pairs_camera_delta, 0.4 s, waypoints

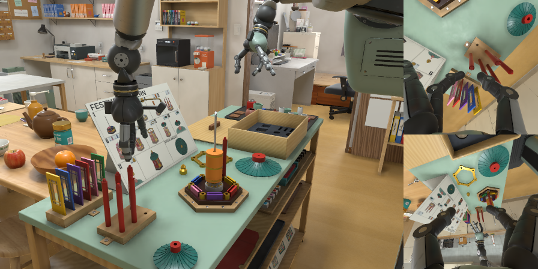R 168 -241 1240, -33 94 -7, 75 22 -62, 59, tips 0 -39 145, 23 102 130, 0 37 146, -23 102 129. L -185 44 842, -1 95 31, 0 31 -95, 23, tips 0 21 145, 23 -103 129, 0 -19 146, -23 -103 129. Base. Camera 1310, 1 -94 -33

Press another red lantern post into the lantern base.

R: position x=+0 y=+0 z=+1 thumb thumb_x=+0 thumb_y=+0 thumb_z=+0 index index_x=+0 index_y=+0 index_z=+0 middle middle_x=+0 middle_y=+0 middle_z=+0 ring ring_x=+0 ring_y=+0 ring_z=+1 | L: position x=-2 y=+7 z=+1 rotation rx=+0.1 ry=-0.1 rz=+0.3 thumb thumb_x=+0 thumb_y=+0 thumb_z=+0 index index_x=+0 index_y=+0 index_z=+0 middle middle_x=+0 middle_y=+0 middle_z=+1 ring ring_x=+0 ring_y=+0 ring_z=+0 | base forward=+0 left=+0 turn_left=+0.0
